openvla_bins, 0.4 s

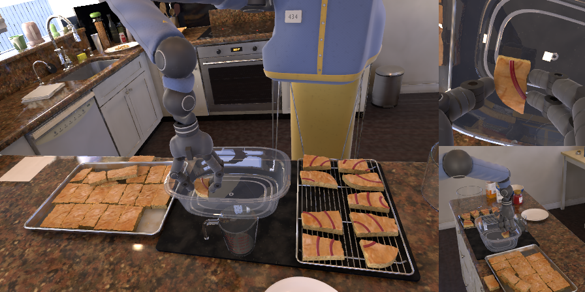R -51 108 805, 16 82 55, 99 -12 -11, 41, tips 0 -33 176, 15 31 178, -15 31 178. Base. Camera 615, -15 -82 -55

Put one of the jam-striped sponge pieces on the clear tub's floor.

134 158 149 128 128 128 63 128 128 128 128 128 128 128 128 128 128 128 128
